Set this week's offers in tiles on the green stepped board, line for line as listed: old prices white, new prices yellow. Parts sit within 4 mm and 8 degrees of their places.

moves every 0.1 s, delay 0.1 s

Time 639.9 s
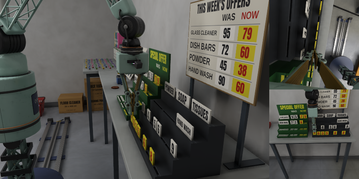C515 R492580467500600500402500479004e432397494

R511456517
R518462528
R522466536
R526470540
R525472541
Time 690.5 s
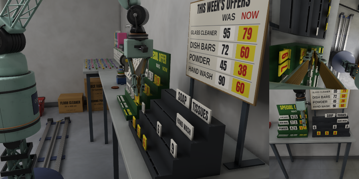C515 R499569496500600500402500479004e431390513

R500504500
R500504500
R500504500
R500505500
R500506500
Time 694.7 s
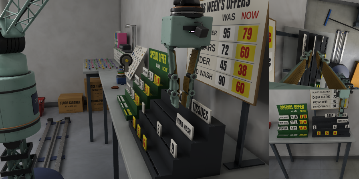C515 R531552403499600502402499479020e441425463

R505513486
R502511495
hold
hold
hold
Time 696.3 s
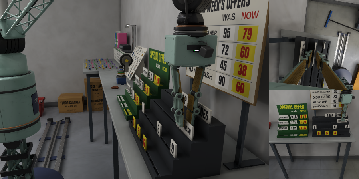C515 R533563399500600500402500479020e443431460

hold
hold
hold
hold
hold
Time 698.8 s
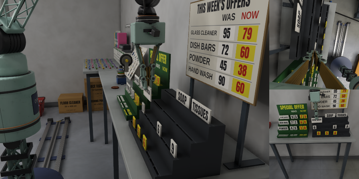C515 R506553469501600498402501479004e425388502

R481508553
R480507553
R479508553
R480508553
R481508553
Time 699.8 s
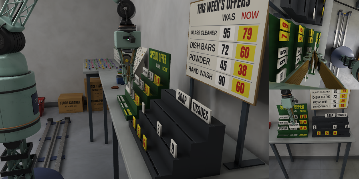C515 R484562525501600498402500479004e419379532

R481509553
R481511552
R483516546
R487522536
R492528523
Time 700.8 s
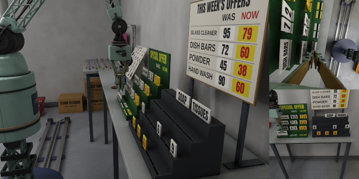C515 R474580552499600500402499479004e429386548

hold
hold
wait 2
R500501500
R500503500
R500504500
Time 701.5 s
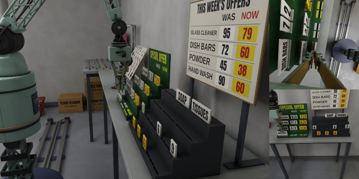C515 R474582552500600500402500479004e431387549

R500505500
R500505500
R500505500
R500505500
R500505500
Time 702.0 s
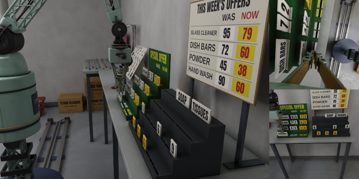C515 R474584552500600500402500479004e432389549

R500505500
R500504500
hold
hold
R500500500
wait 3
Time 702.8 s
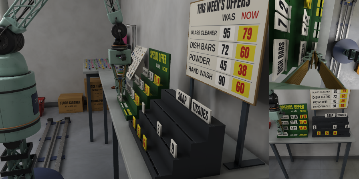C515 R474585552500600500402500479004e434390549

R500500500500500500514
hold
hold
hold
hold
hold
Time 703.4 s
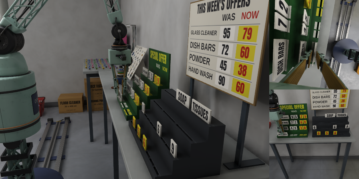C515 R474585552500600500402500479020e434390549

R500498500
R500493500
R501485499
R502474494
R504469484
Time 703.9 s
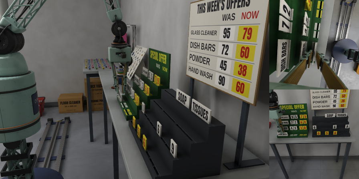C515 R474581552500600500402500479020e431388549

R509473468
R514483455
R516491447
R516494444
R517496444
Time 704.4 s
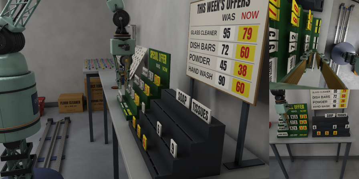C515 R481570529500600501402500479020e424382532

R516497444
R515498444
R516498444
R516497444
R516497444
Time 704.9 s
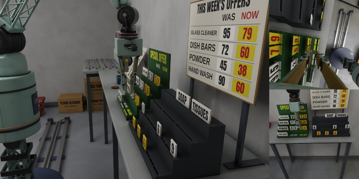C515 R489568501500600502402500479020e426386515

R516497443
R516498443
R516497444
R516497444
R516498444
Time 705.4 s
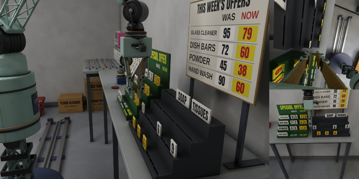C515 R498566472499600502402500479020e428391499

R516498444
R516497444
R516497444
R516497444
R516498444
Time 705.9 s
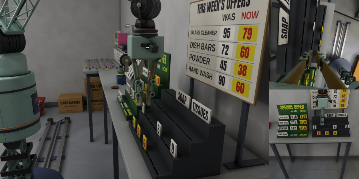C515 R505564446499600502402500479020e430398486

R516498444
R516498444
R516498444
R516497444
R516497444
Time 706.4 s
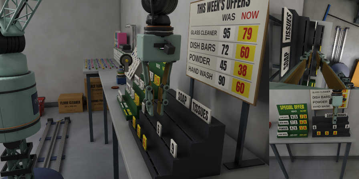C515 R513562417499600502402499479020e433410471

R516499445
R515501448
R514505453
R511510463
R508514474
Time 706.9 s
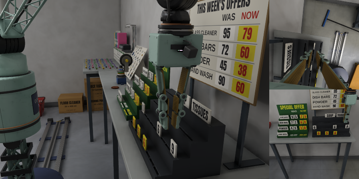C515 R521562390499600502402499479020e437427456

R504513487
R503510496
hold
hold
hold
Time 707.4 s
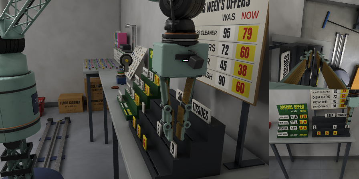C515 R523567385500600500402500479020e439434451

R500500500
R500503500
R500507500
R500512500
R500515500
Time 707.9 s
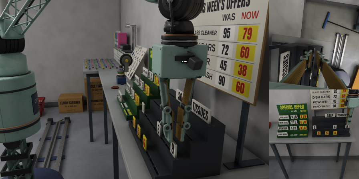C515 R523569385500600500402500479020e439434451

R500514500
R500510500
R500506500
hold
hold
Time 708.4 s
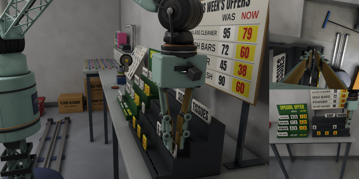C515 R523574385500600500402500479020e440436451

hold
R500500500500500500480
hold
hold
hold
hold
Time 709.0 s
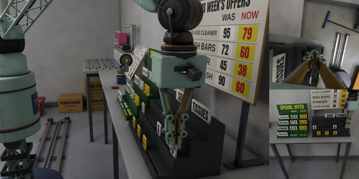C515 R523574385500600500402500479004e440436450

hold
R500497500
R500491500
R500482500
R500470500
R499464503
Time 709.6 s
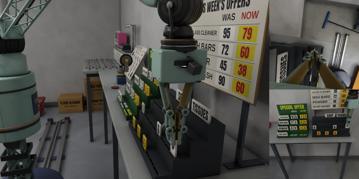C515 R523567385500600500402500479004e438433452

R497465509
R495475519
R490485534
R486493546
R484499552
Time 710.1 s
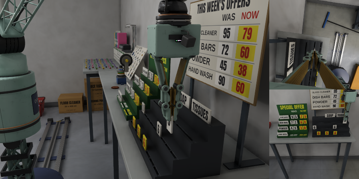C515 R519556398501600499402501479004e433417461

R484502554
R484504554
R483504554
R483504554
R484504554
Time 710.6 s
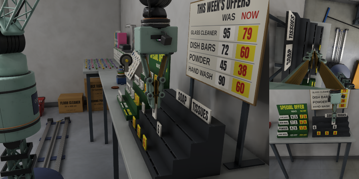C515 R510558427501600498402501479004e429402477

R484504554
R484504554
R484504554
R484504554
R484504554
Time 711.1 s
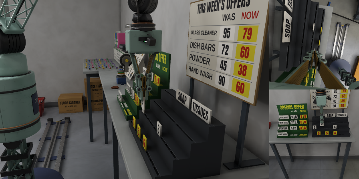C515 R502560455501600498402501479004e425392493

R484504554
R484504554
R484504554
R484505554
R484504554
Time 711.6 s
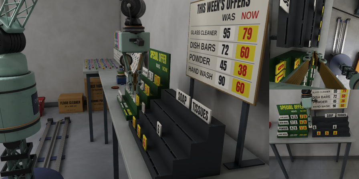C515 R494562481501600498402500479004e423386505

R484504554
R484504554
R484505554
R484506554
R485507553
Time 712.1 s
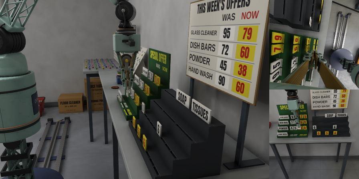C515 R485564509501600498402500479004e421381521

R486512548
R490520537
R493526524
R497529511
R500527503
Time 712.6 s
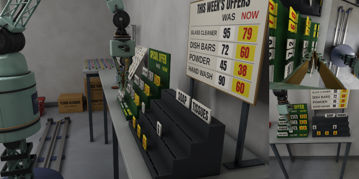C515 R479574529500600499402500479004e425383533

R501520500
R500511500
R500504500
hold
hold
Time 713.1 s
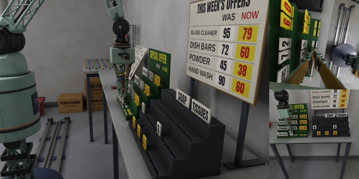C515 R479581529500600500402500479004e432388532

hold
R500502500
R500503500
R501504500
R500505500
R500505500
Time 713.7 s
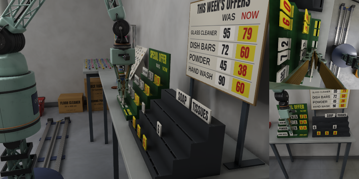C515 R479582529500600500402500479004e433389532

R500505500
R500505500
R500506500
R500505500
R500503500
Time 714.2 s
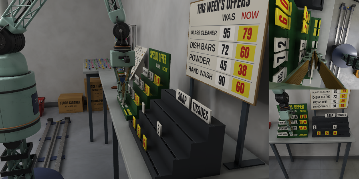C515 R479585529500600500402500479004e435391532

R500502500
hold
hold
R500500500
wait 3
R500500500500500500514
hold
hold
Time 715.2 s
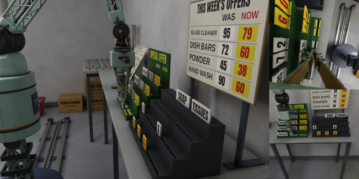C515 R479586529500600500402500479004e435391532

hold
hold
hold
R500499500
R500494500
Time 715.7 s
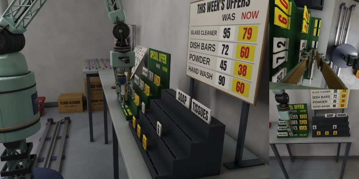C515 R479585529500600500402500479020e435391532

R501486499
R502475495
R505468488
R511469474
R517476460
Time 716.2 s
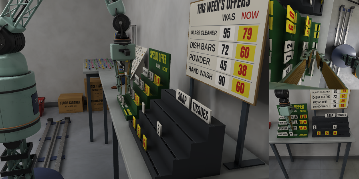C515 R481574525501600500402501479020e428385531

R521484451
R522489448
R522491448
R522491448
R521491448
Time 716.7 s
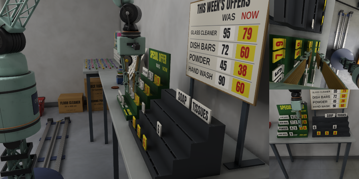C515 R493566498500600501402500479020e426386514

R522493448
R521494450
R519497454
R515504463
R512510473
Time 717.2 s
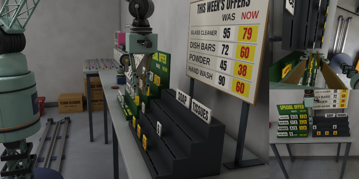C515 R502563475499600502402500479020e428390503

R506512485
R502510494
R500506499
hold
hold
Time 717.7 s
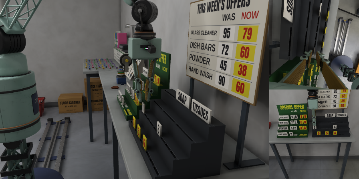C515 R505567469500600501402500479020e432395498

R501501500
R501505501
R500510501
R500514500
R500515500
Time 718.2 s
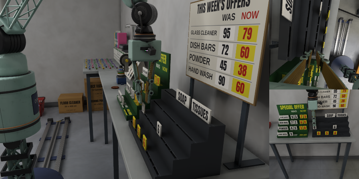C515 R505570470500600500402500479020e432396498

R500512500
R500507500
hold
hold
hold
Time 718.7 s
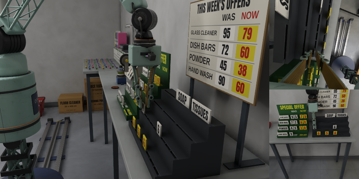C515 R505574470500600500402500479020e435399497

R500500500500500500480
hold
hold
hold
hold
hold
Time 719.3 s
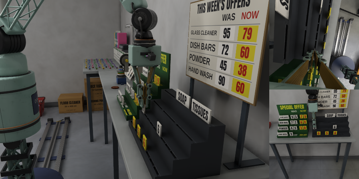C515 R505574470500600500402500479004e435399497

R500497500
R500490500
R500479500
R500468500
R498464503
